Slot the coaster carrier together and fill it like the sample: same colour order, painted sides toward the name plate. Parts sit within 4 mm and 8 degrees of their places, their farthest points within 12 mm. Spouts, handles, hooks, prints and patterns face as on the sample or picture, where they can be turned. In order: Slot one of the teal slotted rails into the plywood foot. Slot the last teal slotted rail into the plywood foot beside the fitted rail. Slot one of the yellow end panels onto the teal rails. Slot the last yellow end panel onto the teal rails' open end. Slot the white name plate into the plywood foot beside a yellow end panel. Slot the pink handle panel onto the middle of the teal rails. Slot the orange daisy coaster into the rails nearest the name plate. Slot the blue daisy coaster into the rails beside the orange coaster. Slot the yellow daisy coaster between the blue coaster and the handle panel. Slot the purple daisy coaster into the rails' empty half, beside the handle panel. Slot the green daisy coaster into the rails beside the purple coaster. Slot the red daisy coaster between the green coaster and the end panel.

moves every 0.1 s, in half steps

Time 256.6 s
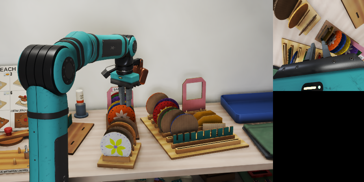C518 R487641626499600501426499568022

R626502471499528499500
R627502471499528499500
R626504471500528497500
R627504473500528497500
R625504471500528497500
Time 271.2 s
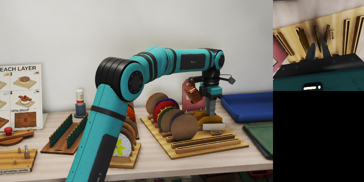C518 R570662644500600500527500404022

R499536498
R499520498
hold
hold
R497496497502500501478
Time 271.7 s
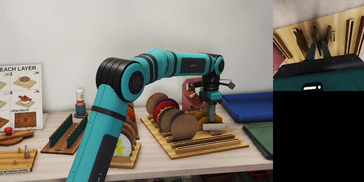C518 R570666644500600500527500404022

hold
hold
R498496499
R498494499
R498476499
R499456498
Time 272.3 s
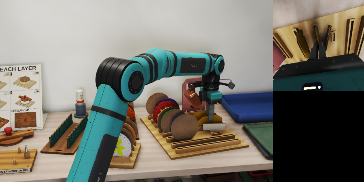C518 R570665644500600500527500404005

R499436498
R495428496
R483426495
R465426492500502500500
R446414487500504500500
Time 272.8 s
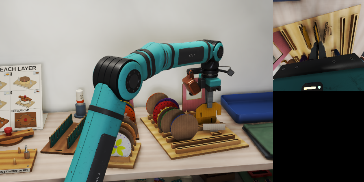C518 R567651644500600500527500404005

R430404483500506500500
R415406479500508500500
R402424479500510500500
R389450475500510500500
R377472472500510500500
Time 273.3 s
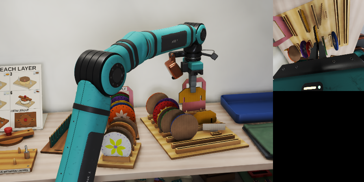C518 R551634640500600500521500402005

R370486469500512500500
R367492470500512502500
R367492469500512502500
R367492470500512502500
R367492468500512500500
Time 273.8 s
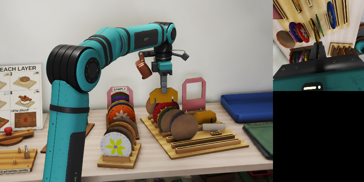C518 R519631633500600500511500401005

R367492469500512500500
R368492469500510500500
R368492470502510502500
R368492470502512502500
R367492470500512502500
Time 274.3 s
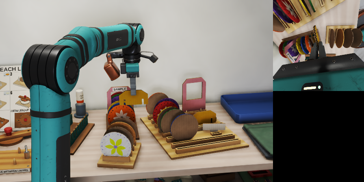C518 R492630627501600500504500400005

R367492471500512502500
R366492470500512502500
R368492470500512502500
R369494469500512500500
R372508471500510502500
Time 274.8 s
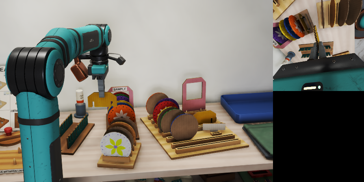C518 R459629620501600500493500400005

R378526473500510502500
R387550474500510502500
R393568477500510502500
R399578478500508502500
R402580479500508502500
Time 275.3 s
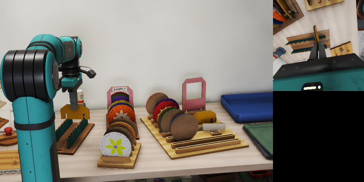C518 R434641615500600500485500401005

R420566482500506502500
R441548485500506502500
R468524491
hold
hold
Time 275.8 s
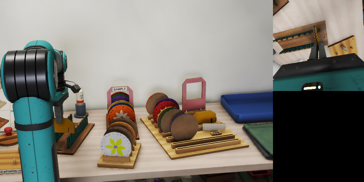C518 R421651612500600500481500402005

hold
R502506498
R502512498
R502522498
R500524500
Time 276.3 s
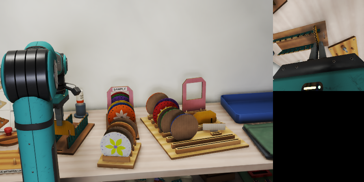C518 R422654612499600500481500402005

R500526500
R500524500
R502518498
R500514498
R496514499500500498500
